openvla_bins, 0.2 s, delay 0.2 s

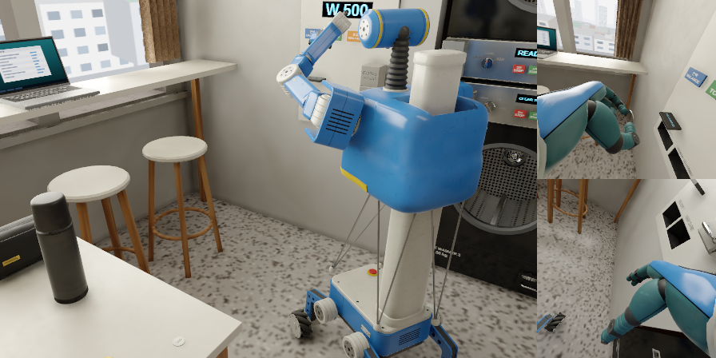R 508 -188 1844, 9 97 23, -42 -18 89, 96, tips 15 -12 123, 21 106 124, 4 106 125. L 238 -586 1873, 26 29 92, 94 13 -31, 10, tips 17 -29 107, 18 -63 108, 6 -45 65. Base. Camera 679, 0 -91 -42

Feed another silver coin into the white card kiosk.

128 128 128 128 128 128 255 128 128 128 128 128 128 128 128 128 128 128 128 128 128 128 19 128 128 128 128 128 128 128 128 128 126 119 112
